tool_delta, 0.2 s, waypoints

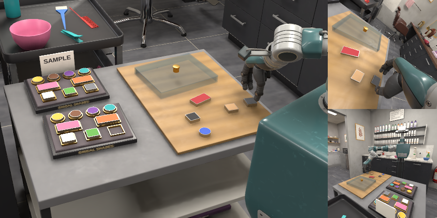R 270 679 1070, 0 100 -1, -26 1 97, 42, tips 15 18 124, 24 75 126, 7 75 126, -10 40 66, -21 39 60. Camera 734, 2 57 82, 100 -4 0

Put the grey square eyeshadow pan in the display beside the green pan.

R501499512500500498500t500500500i500500500m500500500r500500500l500500500
